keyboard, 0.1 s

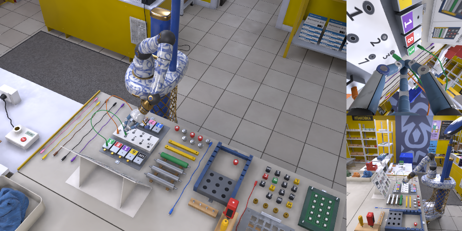R -209 1448 1260, -61 75 -25, -75 -65 -12, 0, tips 0 -6 148, 5 4 149, -7 3 149. Base. Camera 2382, 3 72 69, 100 -4 0

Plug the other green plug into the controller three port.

> k1 j2 z11
